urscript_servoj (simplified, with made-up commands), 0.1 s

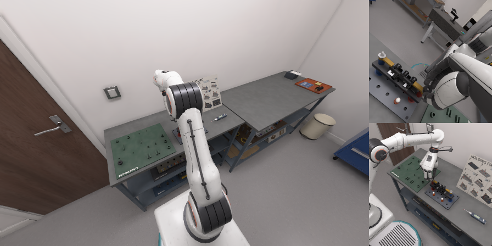R joints 8 36 74 -61 133 113, 565 -139 166, 0 -2 -100, -98 -18 0, 19, tips 22 45 177, 34 85 178, 9 85 178, -15 61 79, -31 60 72. Torso joints 525. Base. Head -28 45. Camera 15 118 745, 63 -34 -70, -47 -88 0
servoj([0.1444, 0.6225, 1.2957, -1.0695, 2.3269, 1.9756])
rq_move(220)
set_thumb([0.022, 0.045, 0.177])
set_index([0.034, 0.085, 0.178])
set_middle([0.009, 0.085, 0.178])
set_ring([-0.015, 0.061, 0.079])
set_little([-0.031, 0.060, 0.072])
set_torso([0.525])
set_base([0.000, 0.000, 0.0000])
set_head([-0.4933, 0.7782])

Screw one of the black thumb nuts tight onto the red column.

servoj([0.2409, 0.6825, 1.1981, -0.9347, 2.4633, 2.2116])
rq_move(247)
set_thumb([0.025, 0.060, 0.172])
set_index([0.033, 0.076, 0.175])
set_middle([0.008, 0.080, 0.175])
set_ring([-0.014, 0.061, 0.080])
set_base([0.000, 0.000, -0.0002])
set_head([-0.4918, 0.7779])
